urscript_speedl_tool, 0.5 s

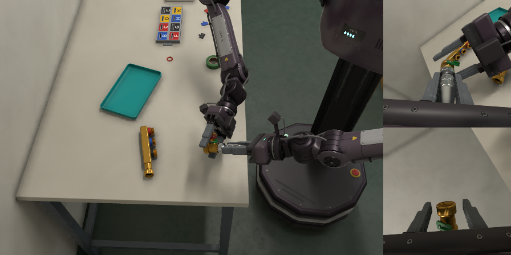R 14 943 574, -40 14 -91, 41 91 -5, 54. L 74 916 560, -89 38 24, 43 53 73, 24. Camera 1902, -3 82 57, 100 4 0

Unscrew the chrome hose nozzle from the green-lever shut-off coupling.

speedl(in_tool([-0.056, 0.085, -0.021, -0.50, -0.10, -0.28]), a=5) # right
rq_move(129) # right
speedl(in_tool([-0.064, 0.070, -0.056, 0.16, 0.09, -0.21]), a=5) # left
rq_move(255) # left
